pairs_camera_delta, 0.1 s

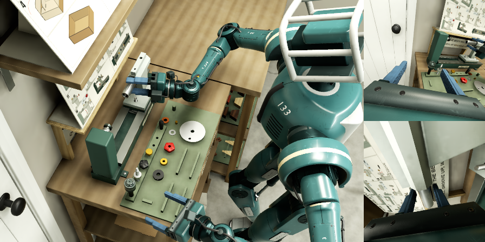R -177 -122 1463, -100 -9 1, -4 59 81, 42. L -64 248 1215, -82 -28 49, 54 -66 53, 86. Base. Camera 1324, 4 -59 -80

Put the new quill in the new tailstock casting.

R: position x=-6 y=+14 z=-10 rotation rx=-0.7 ry=+3.4 rz=+4.9 | L: position x=+0 y=+0 z=+0 | base forward=+0 left=+0 turn_left=+0.0
